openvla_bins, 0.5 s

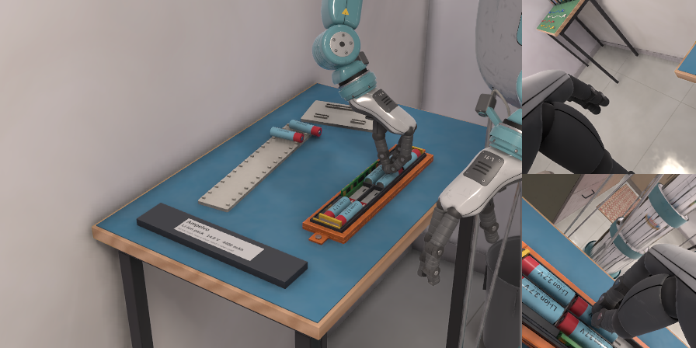R 222 -17 1387, 3 86 51, 81 28 -52, 0, tips 14 40 125, 21 48 125, 4 47 124. L 248 97 1009, 3 86 51, 80 -32 50, 96, tips 15 12 123, 21 -106 124, 4 -106 125. Base. Camera 736, -3 -86 -51

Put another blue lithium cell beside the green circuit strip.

109 109 138 127 87 103 70 128 112 130 129 146 130 128 144 129 128 128 128 128 128 128 255 128 128 128 128 128 128 128 128 128 128 128 128
